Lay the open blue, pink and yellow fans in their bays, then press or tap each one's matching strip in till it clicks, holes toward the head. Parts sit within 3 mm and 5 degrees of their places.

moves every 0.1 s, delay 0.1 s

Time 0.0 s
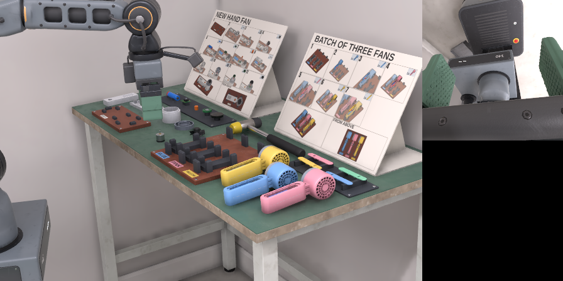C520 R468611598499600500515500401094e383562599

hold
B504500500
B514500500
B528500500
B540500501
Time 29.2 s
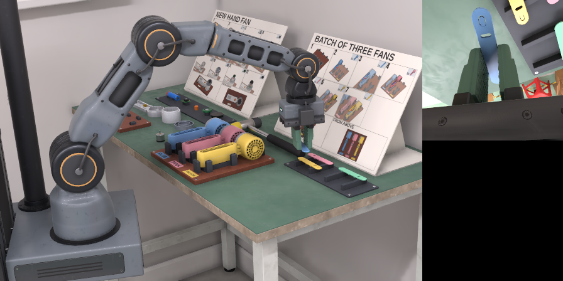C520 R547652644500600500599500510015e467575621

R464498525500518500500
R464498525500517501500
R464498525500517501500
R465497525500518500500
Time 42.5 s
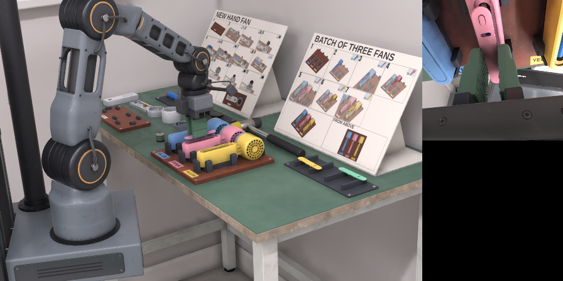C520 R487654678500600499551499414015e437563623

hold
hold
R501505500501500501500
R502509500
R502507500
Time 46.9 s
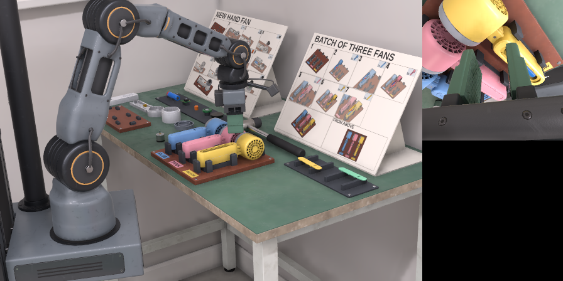C520 R515650670499600500491500400030e450568626

R526500492500519500500
R526500492500519499500
R526501492500519499500
R526501492500519500500
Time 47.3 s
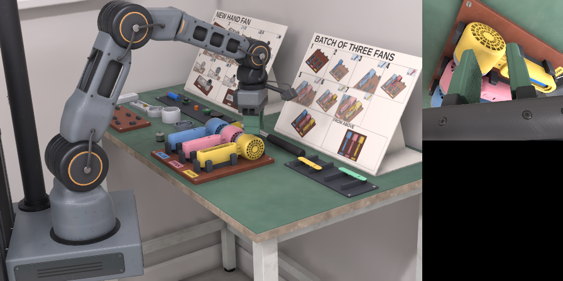C520 R526650666500600500462500407030e457571627

R526501492500519500500
R526502493500519499500
R526503493500519499500
R526504492500519500500
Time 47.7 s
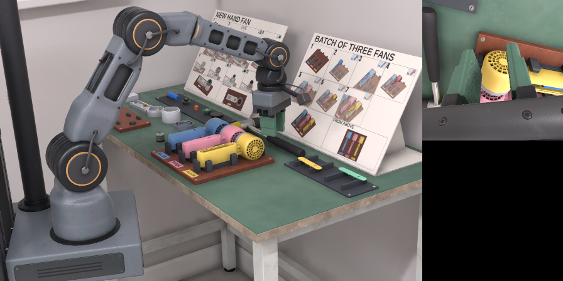C520 R536650663500600500440500420030e463574627

R526505492500518500500
R525507492500518500500
R524510493500518499500
R520516494500515499500
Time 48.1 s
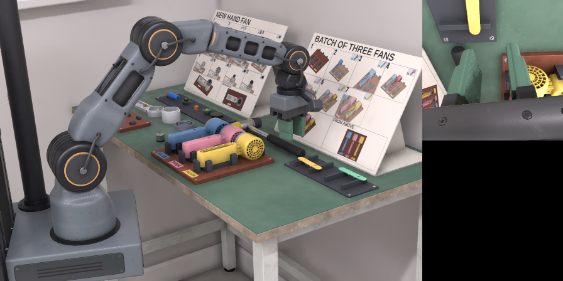C520 R549653659500600500418500443030e473582628

R516520495500511500500
R509517497
R503511499
R499505500500500499500
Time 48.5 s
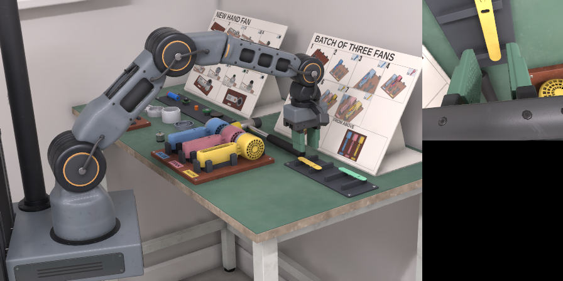C520 R555660657499600500411499455030e478586628

hold
hold
hold
R502506498500500500497
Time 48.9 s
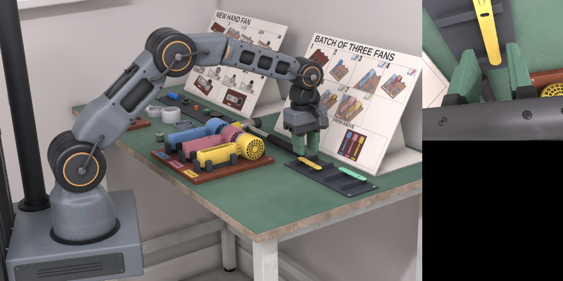C520 R554661657500600500411500455030e478586628

R503512496
R503514497
R501512499
R500509500500500500497
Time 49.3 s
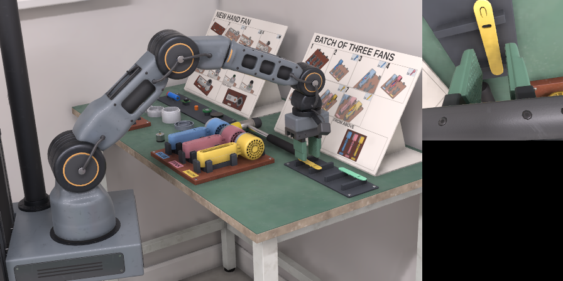C520 R555666656500600500411500455027e479588628

R500505500
R500502500500500500497
hold
R499500500500500500497
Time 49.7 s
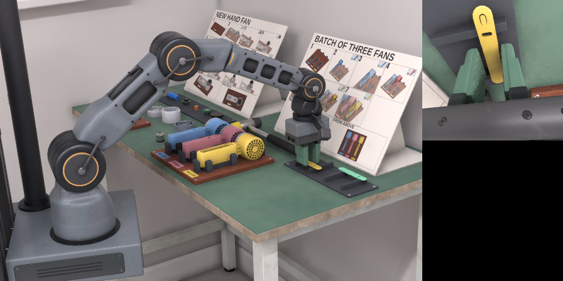C520 R555668656500600500411500455021e480589628

hold
R500499500500500500497
hold
R500500500500500500497
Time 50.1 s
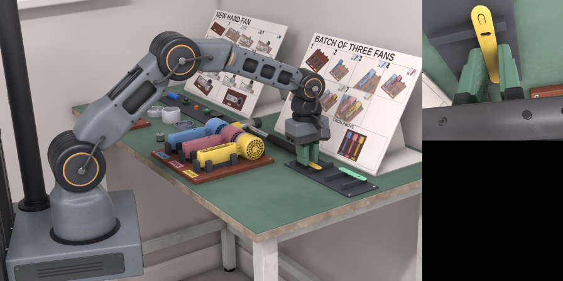C520 R555668656500600500411500455015e480589628

hold
hold
R500500500500500500497
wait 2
R498487500500497500500
R495475500500494500500
R490474500500489500500
